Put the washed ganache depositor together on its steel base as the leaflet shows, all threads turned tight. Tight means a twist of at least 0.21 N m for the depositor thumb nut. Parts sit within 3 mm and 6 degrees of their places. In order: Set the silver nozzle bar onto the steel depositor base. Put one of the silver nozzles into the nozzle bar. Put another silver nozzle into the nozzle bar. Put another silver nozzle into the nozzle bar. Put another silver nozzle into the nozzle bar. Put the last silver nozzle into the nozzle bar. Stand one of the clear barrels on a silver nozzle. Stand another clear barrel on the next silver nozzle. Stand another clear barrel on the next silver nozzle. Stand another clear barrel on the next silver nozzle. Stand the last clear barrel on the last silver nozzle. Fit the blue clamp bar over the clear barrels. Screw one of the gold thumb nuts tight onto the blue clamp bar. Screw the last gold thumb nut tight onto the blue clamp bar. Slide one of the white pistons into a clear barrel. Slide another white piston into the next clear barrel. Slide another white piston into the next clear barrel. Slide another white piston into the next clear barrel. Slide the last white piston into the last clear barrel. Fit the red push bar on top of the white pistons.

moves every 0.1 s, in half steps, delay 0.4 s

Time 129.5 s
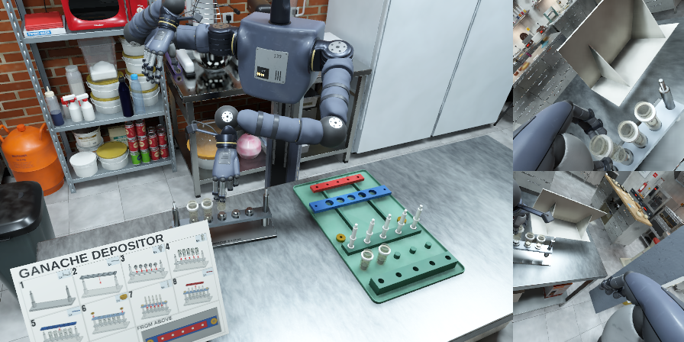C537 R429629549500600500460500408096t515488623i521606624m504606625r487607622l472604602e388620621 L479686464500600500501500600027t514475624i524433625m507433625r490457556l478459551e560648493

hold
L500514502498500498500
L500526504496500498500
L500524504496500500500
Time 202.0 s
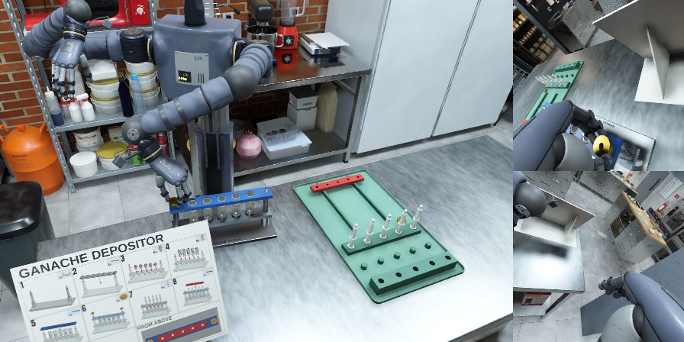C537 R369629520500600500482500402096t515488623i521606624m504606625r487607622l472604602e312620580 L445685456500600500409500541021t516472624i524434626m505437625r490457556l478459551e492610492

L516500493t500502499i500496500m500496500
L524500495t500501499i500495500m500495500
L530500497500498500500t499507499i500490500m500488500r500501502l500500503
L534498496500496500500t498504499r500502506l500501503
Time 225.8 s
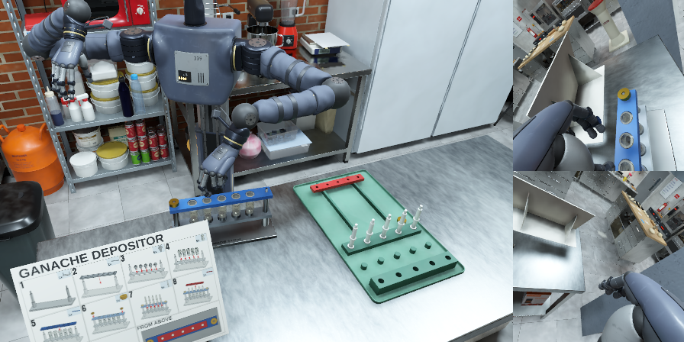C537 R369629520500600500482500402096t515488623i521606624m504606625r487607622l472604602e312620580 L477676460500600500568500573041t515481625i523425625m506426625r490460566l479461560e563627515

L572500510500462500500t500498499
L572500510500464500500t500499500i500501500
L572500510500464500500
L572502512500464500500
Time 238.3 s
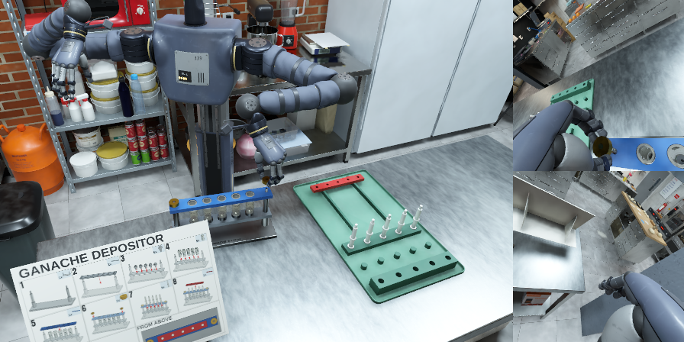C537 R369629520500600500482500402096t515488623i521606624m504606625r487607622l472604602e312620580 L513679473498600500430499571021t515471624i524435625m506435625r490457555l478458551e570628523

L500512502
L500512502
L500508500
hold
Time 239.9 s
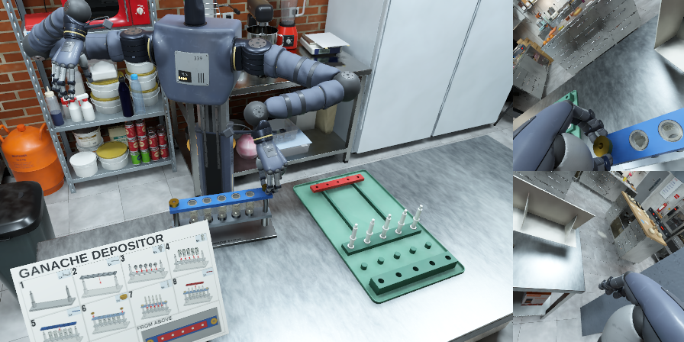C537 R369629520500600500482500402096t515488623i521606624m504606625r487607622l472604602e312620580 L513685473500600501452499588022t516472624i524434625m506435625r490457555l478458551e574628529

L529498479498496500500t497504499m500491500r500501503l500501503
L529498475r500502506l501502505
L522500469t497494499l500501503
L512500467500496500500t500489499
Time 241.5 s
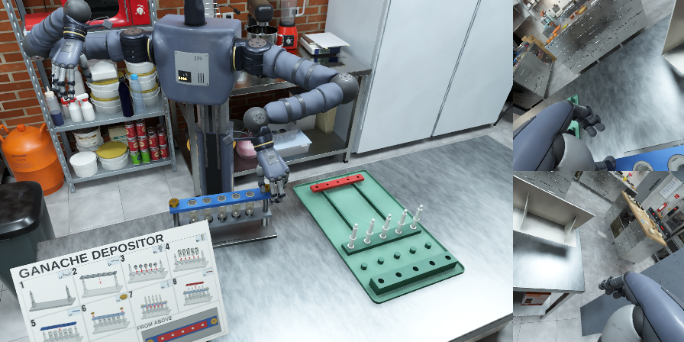C537 R369629519500600500482500402096t515488623i521606624m504606625r487607622l472604602e312620580 L513685464500600500448500585039t520477623i524422625m506422625r490460566l478461559e572628525

L531500487500498502500t497498500
L527500475500496500500t499496500
L514500469t502493500
L504500466500498500500t504491500
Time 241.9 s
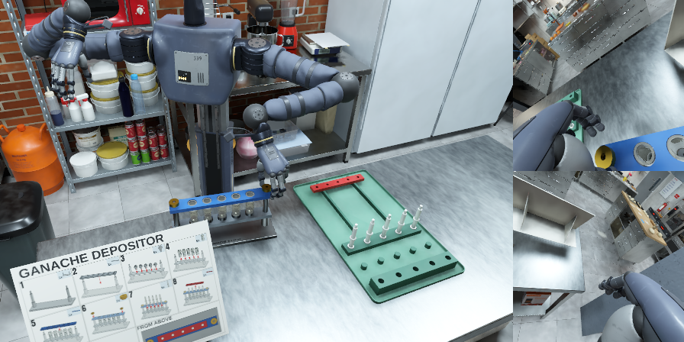C537 R368629520500600500482500402096t515488623i521606624m504606625r487607622l472604602e312620580 L515685470500600500446500584052t515489625i524422625m506422625r490460566l478461559e574628528

L491498470t507490500
L477500479498496500500t509492500
L468500494t510496500
L467500510500496500500t509500500
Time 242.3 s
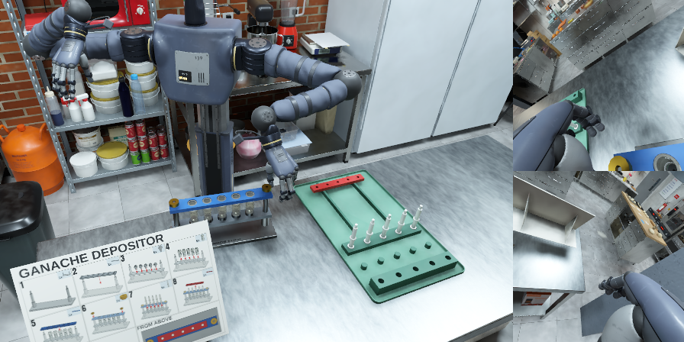C537 R369629520500600500482500402096t515488623i521606624m504606625r487607622l472604602e312620580 L521686467500600500444500583054t508492624i524422625m506422625r490460566l478461559e575628530

L471500525t506504500e489500485
L478502533500498500500t503508501e496496494
L492502536500498500500t499510501
L506502534502498500500t496511501
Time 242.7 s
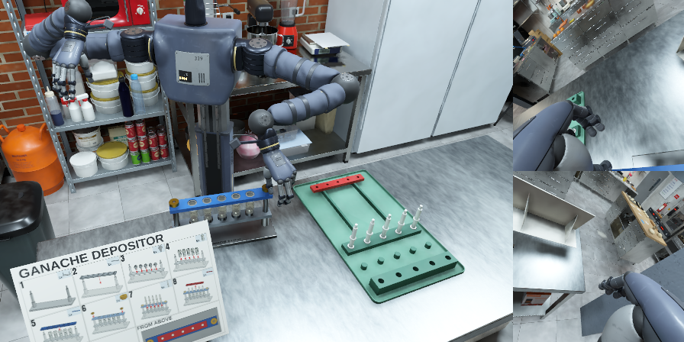C537 R369629519500600500482500402096t515488623i521606624m504606625r487607622l472604602e312620580 L518686462500600500443500582040t513477624i524422625m506422625r490460566l478461559e572629526

L521502523502498500500t494510501
L530502509500496500500t492506501
L532502494t491501500
L531502479500498500500t491496500
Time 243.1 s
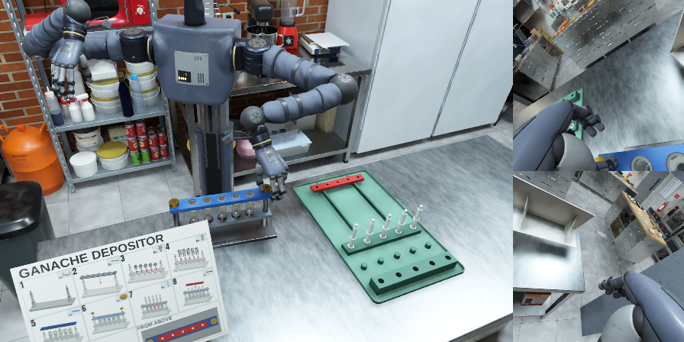C537 R368629519500600500482500402096t515488623i521606624m504606625r487607622l472604602e312620580 L514685467500600499441501581041t523479624i524422625m506422625r490460566l478461559e571628524

L521502471t494491500
L510500464500496500500t498486500
L496500468t504485500
L481500477t508487500
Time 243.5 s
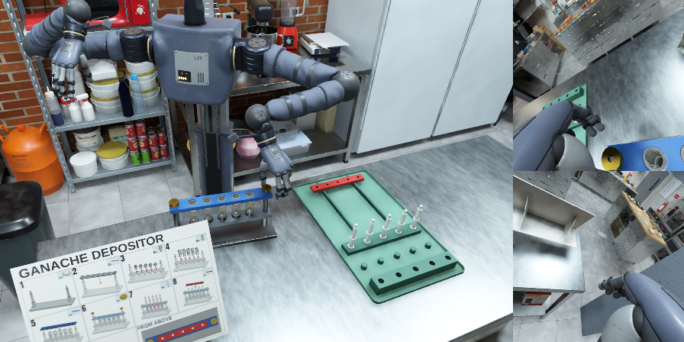C537 R368629520500600500482500402096t515488623i521606624m504606625r487607622l472604602e312620580 L518686470500600500439500580058t517495625i524422625m506422625r490460566l478461559e574628529

L470500493500498500500t510493500
L466500506500496500500t509498501
L469500521t508503501
L476500531500496500500t505508501
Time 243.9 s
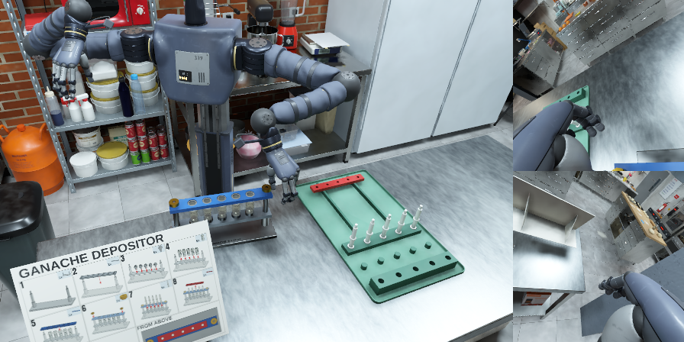C537 R369629520500600500482500402096t515488623i521606624m504606625r487607622l472604602e312620580 L522686464500600500438500578048t506485624i524422625m506422625r490460566l478461559e573628528

L490502536t502512502
L502502534500498498500t497515502
L519502527500498498500t493514501
L529504513502498500500t492510500
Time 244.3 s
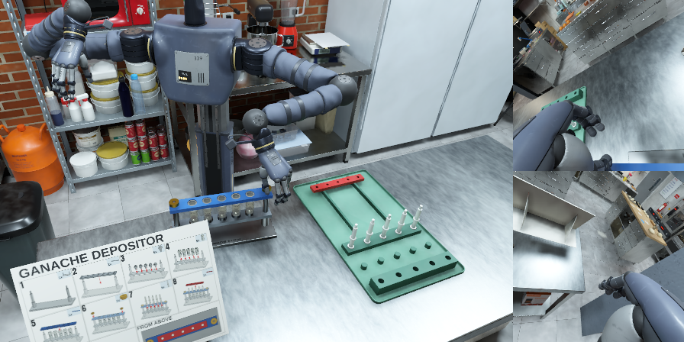C537 R369629519500600500482500402096t515488623i521606624m504606625r487607622l472604602e312620580 L516686464500600500437500577034t517472623i524422625m506422625r490460566l478461559e570629524

L534502498502498500500t491504500
L533502484500498500500t491497500
L523502471500496500500t492492500
L512500467t497487500e496494492
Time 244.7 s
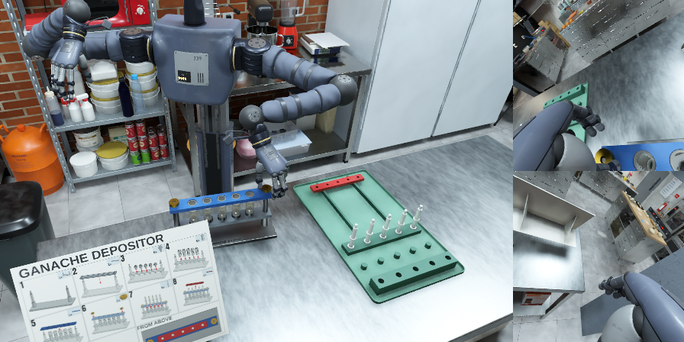C537 R368629520500600500482500402096t515488623i521606624m504606625r487607622l472604602e312620581 L515686470500600499435501576049t523487625i524422625m506422625r490460566l478461559e571629525

L498498468498498500500t503485500e487494481
L483498475498498500500t508486500
L470500491500496500500t510491500
L466500504t510497501
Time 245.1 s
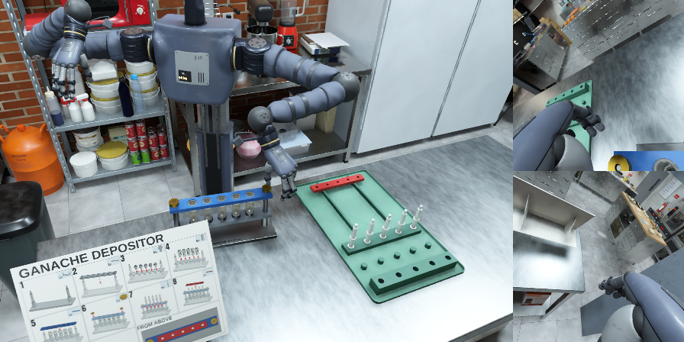C537 R369629520500600500482500402096t515488623i521606624m504606625r487607622l472604602e312620580 L521686468500600500433499575059t509497624i524422625m506422625r490460566l478461559e574629528

L467502518500498500500t508502501
L473502529500498500500t506507502
L488502535500496500500t502512502
L498502536t497515502
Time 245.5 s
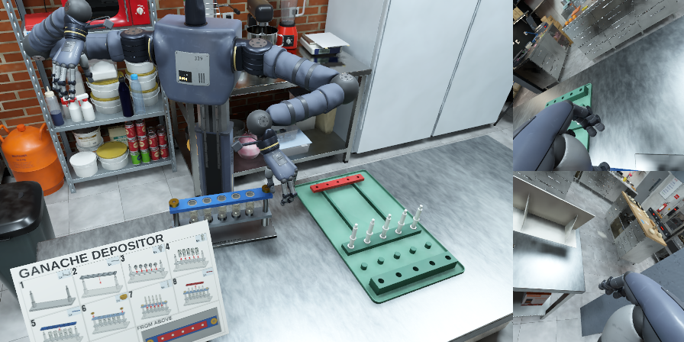C537 R369629519500600500482500402096t515488623i521606624m504606625r487607622l472604602e312620580 L520686463500600500432500573040t510477623i524422625m506422625r490460566l478461559e571628524

L503502524t493515501
L505502512t492511500
Lt492505500
Lt496499500
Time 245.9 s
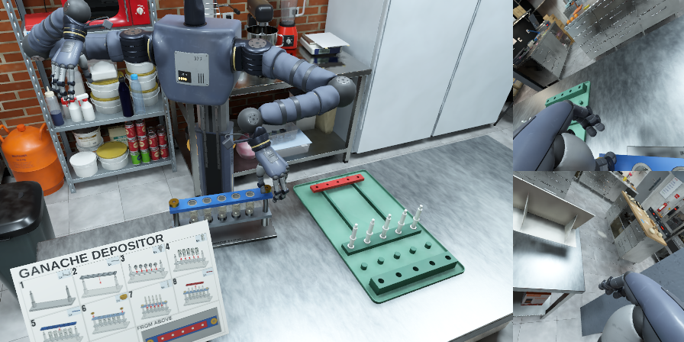C537 R369629519500600500482500402096t515488623i521606624m504606625r487607622l472604602e312620580 L515686467500600499431500572036t524474623i524422625m506422625r490460566l478461559e569629522

Lt499495500
hold
L498498500t501495500
Lt501495500
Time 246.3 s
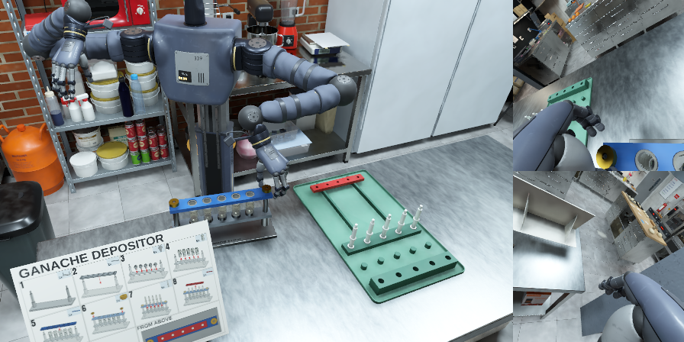C537 R369629520500600500482500402096t515488623i521606624m504606625r487607622l472604602e312620580 L515686471500600500430500572052t516489624i524422625m506422625r490460566l478461559e570629523

L500498498
Lt501496499
L500500498t501495499
hold
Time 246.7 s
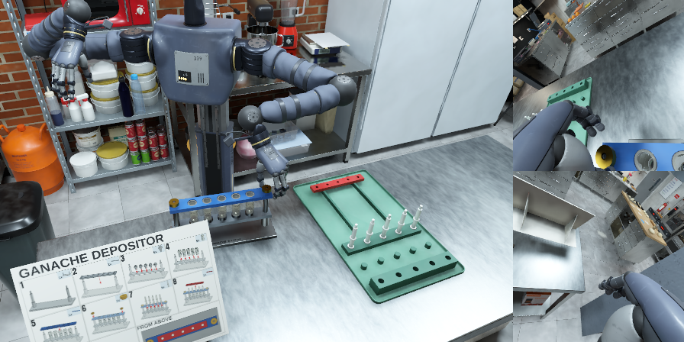C537 R369629520500600500482500402096t515488623i521606624m504606625r487607622l472604602e312620580 L515686471500600500430500572049t515487625i524422625m506422625r490460566l478461559e570629523

L506500500
L516500503t500495500
L526500499t500494500
L532500492
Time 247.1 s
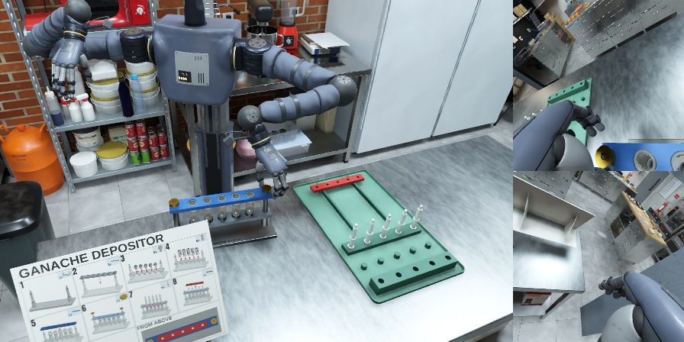C537 R369629520500600500482500402096t515488623i521606624m504606625r487607622l472604602e312620580 L515686470500600500430500572048t515486624i524422625m506422625r490460566l478461559e570629523

L533500482t498490499
L527500473t499485499
L518500467t503483499
L502500464t507485499
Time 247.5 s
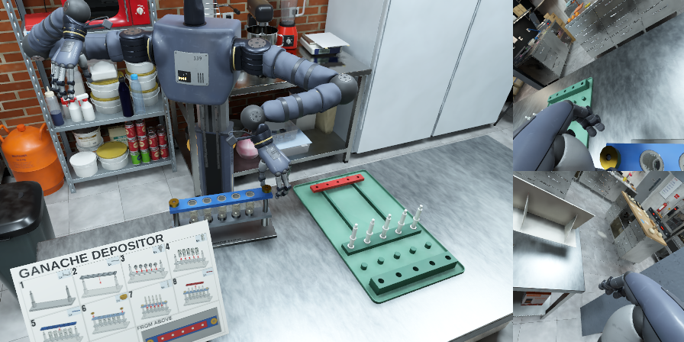C537 R368629520500600500482500402096t515488623i521606624m504606625r487607622l472604602e312620580 L517686471500600500431500572053t516491625i524422625m506422625r490460566l478461559e572629525

L485502473t507492499
L479500487t502504501
L476498501t500508501
L475500511t499508501
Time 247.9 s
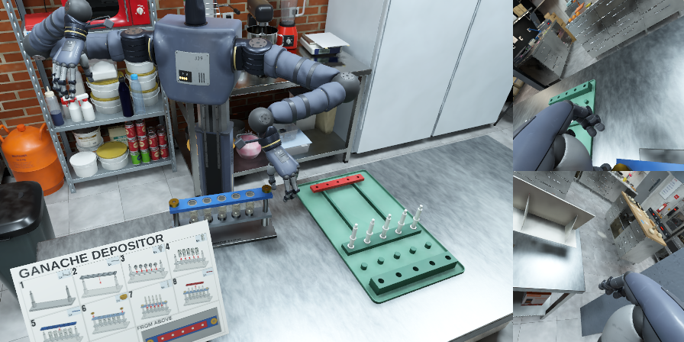C537 R369629520500600500482500402096t515488623i521606624m504606625r487607622l472604602e312620580 L522686466500600500430500572042t512479624i524422625m506422625r490460566l478461559e573629527

L477502519t499507501e491496488
L479502527t498510501
L486502531t496512501
L496502534t494513501
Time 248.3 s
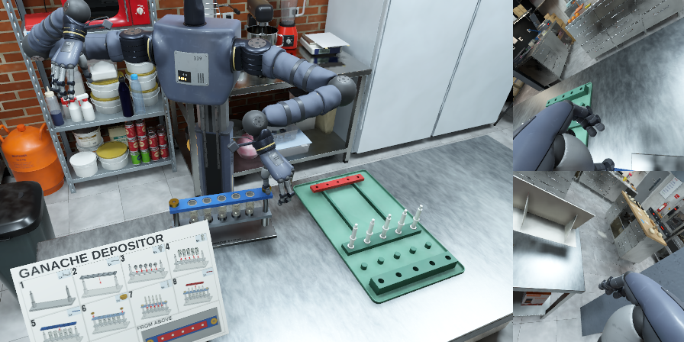C537 R369629520500600500482500402096t515488623i521606624m504606625r487607622l472604602e312620580 L518686463500600500430500572039t516477623i524422625m506422625r490460566l478461559e570629523

L507500528t493510500
Lt494505500
L504502502t500497500
Lt502495500
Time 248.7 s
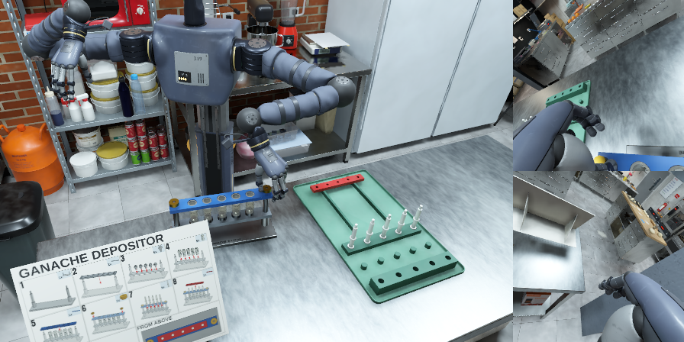C537 R368629519500600500482500402096t515488623i521606624m504606625r487607622l472604602e312620580 L514686467500600499430500572046t519483624i524422625m506422625r490460566l478461559e569629521

Lt502495500
Lt502495500
Lt501495500
L504500500
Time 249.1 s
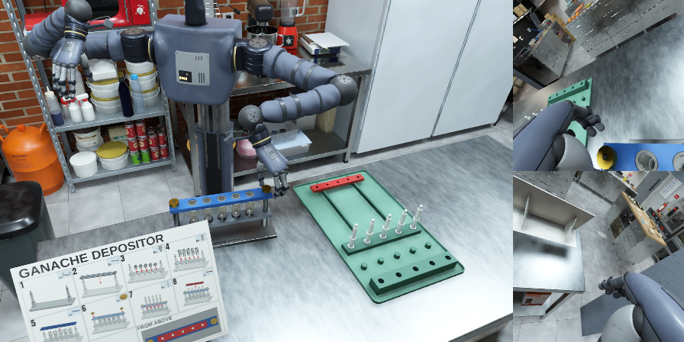C537 R369629520500600500482500402096t515488623i521606624m504606625r487607622l472604602e312620580 L515686470500600500430500572051t513489625i524422625m506422625r490460566l478461559e570629523

Lt501496499
Lt500495499
hold
hold
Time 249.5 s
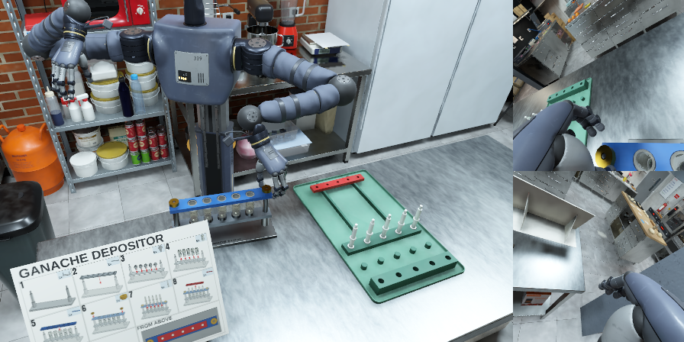C537 R369629520500600500482500402096t515488623i521606624m504606625r487607622l472604602e312620580 L515686470500600500430500572049t515486625i524422625m506422625r490460566l478461559e570629523

L498502506t500498500i500504500m500504500
L493504512t500499500i500505500
L489504511t499499500i500500501m500499500
L490502509t500491499i500502499m500502499r500500499l501500499
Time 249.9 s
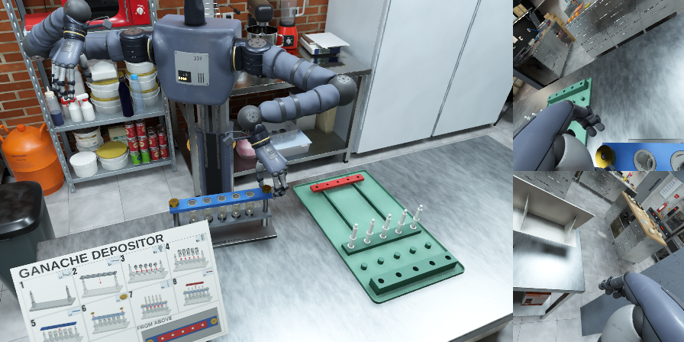C537 R369629520500600500482500402096t515488623i521606624m504606625r487607622l472604602e312620580 L515686470500600500430500572048t515486624i524422625m506422625r490460566l478461559e570629523

Lt501481497i499507498m500507498r500500497l501500497
Lt500499500i500502499m501500500r500500501l501500500
Lt500496500i500505500m500503500r500500499l500500499
L500500500t500489497i500507499m500505499r500499498l500499498
